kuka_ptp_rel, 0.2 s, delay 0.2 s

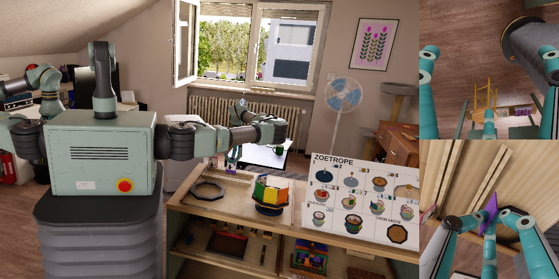R joints 89 72 -90 96 -123 107 12, 455 -466 1018, 1 2 -100, -93 37 0, 0, tips 0 -9 146, 7 5 145, -5 5 145. L joints 100 61 -73 128 -120 136 -70, 355 281 1162, 0 0 -100, 0 -100 0, 142, tips 0 82 147, 71 -41 147, -71 -41 147. Torso joints 439. Base. Camera -808 -203 1588, 93 -11 -34, -10 -99 6

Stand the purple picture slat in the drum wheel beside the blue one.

R: PTP_REL {A1 0.20, A2 5.00, A3 0.62, A4 -2.85, A5 1.02, A6 0.76, A7 -7.92}
R: GRIP(0.0)
